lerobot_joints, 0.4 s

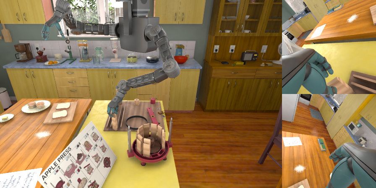R joints 92 43 -63 97 -115 94 -133, 602 -198 1525, 0 0 -100, 100 0 0, 96, tips 15 -12 123, 21 106 124, 4 106 125, -13 107 122. L joints 37 50 -83 107 7 -57 81, 454 184 1009, 0 0 -100, -100 1 0, 31, tips 15 -24 125, 24 -69 126, 7 -70 126, -10 -40 66. Torso joints 738. Base. Camera 1124 1054 1692, -67 -60 -44, -67 74 0
{"right_j1.pos": 91.7, "right_j2.pos": 43.0, "right_j3.pos": -62.9, "right_j4.pos": 96.6, "right_j5.pos": -114.7, "right_j6.pos": 94.0, "right_j7.pos": -133.4, "right_grip.pos": 100, "right_thumb_x.pos": 14.9, "right_thumb_y.pos": -12.0, "right_thumb_z.pos": 123.1, "right_index_x.pos": 21.1, "right_index_y.pos": 105.6, "right_index_z.pos": 124.2, "right_middle_x.pos": 3.9, "right_middle_y.pos": 106.3, "right_middle_z.pos": 125.3, "right_ring_x.pos": -12.5, "right_ring_y.pos": 106.7, "right_ring_z.pos": 121.6, "left_j1.pos": 37.3, "left_j2.pos": 49.8, "left_j3.pos": -82.7, "left_j4.pos": 106.8, "left_j5.pos": 7.0, "left_j6.pos": -57.1, "left_j7.pos": 81.2, "left_grip.pos": 32, "left_thumb_x.pos": 14.8, "left_thumb_y.pos": -23.7, "left_thumb_z.pos": 124.6, "left_index_x.pos": 23.9, "left_index_y.pos": -69.3, "left_index_z.pos": 125.8, "left_middle_x.pos": 6.6, "left_middle_y.pos": -70.1, "left_middle_z.pos": 125.6, "left_ring_x.pos": -9.9, "left_ring_y.pos": -40.3, "left_ring_z.pos": 65.8, "t1.pos": 738.0, "forward.pos": 0.0, "left.pos": 0.0, "turn_left.pos": 0.0}

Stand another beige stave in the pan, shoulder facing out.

{"right_j1.pos": 91.7, "right_j2.pos": 43.0, "right_j3.pos": -62.9, "right_j4.pos": 96.6, "right_j5.pos": -114.7, "right_j6.pos": 94.0, "right_j7.pos": -133.4, "right_grip.pos": 100, "right_thumb_x.pos": 14.9, "right_thumb_y.pos": -12.0, "right_thumb_z.pos": 123.1, "right_index_x.pos": 21.1, "right_index_y.pos": 105.6, "right_index_z.pos": 124.2, "right_middle_x.pos": 3.9, "right_middle_y.pos": 106.3, "right_middle_z.pos": 125.3, "right_ring_x.pos": -12.6, "right_ring_y.pos": 106.7, "right_ring_z.pos": 121.6, "left_j1.pos": 35.2, "left_j2.pos": 47.6, "left_j3.pos": -82.8, "left_j4.pos": 102.2, "left_j5.pos": 4.3, "left_j6.pos": -54.8, "left_j7.pos": 82.7, "left_grip.pos": 32, "left_thumb_x.pos": 14.9, "left_thumb_y.pos": -23.6, "left_thumb_z.pos": 124.6, "left_index_x.pos": 23.9, "left_index_y.pos": -69.4, "left_index_z.pos": 125.7, "left_middle_x.pos": 6.6, "left_middle_y.pos": -70.1, "left_middle_z.pos": 125.6, "left_ring_x.pos": -9.9, "left_ring_y.pos": -40.3, "left_ring_z.pos": 65.9, "t1.pos": 738.1, "forward.pos": 0.0, "left.pos": 0.0, "turn_left.pos": 0.0}
